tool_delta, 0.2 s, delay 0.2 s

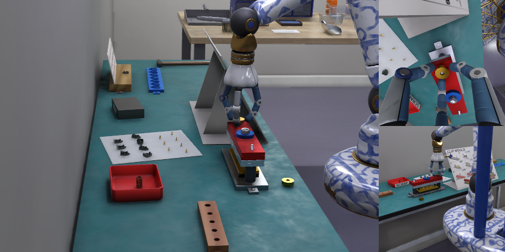R 142 511 1505, -1 100 0, 72 0 -69, 35, tips 0 -25 146, 23 13 147, -22 13 147. Base. Camera 623, 1 34 94, 100 -2 0

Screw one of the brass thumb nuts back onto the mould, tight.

R501500499500500530485t500508499i490495497m510494497 B500500500
